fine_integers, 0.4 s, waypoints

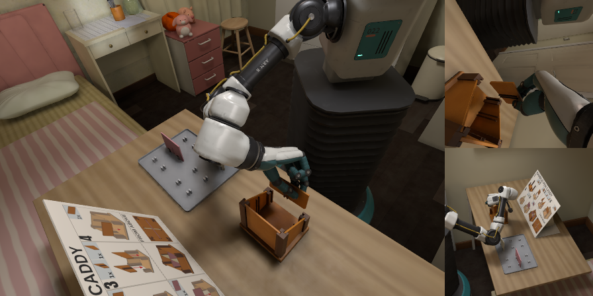R 465 -262 139, 43 46 -78, -71 71 3, 1, tips 14 36 124, 24 52 125, 6 53 126, -10 41 61, -21 39 56. Base. Camera 779 -364 601, -70 -10 -71, -3 99 -11
46535,-26243,13880,-9443,23136,3663,128,1448,3623,12446,2357,5183,12547,592,5320,12551,-988,4085,6139,-2105,3935,5603,0,0,0

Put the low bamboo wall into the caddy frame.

46482,-26190,12245,-9528,23170,3679,0,1493,3950,12369,2374,4983,12518,662,5112,12408,-998,4104,6110,-2062,3933,5600,5,-16,7
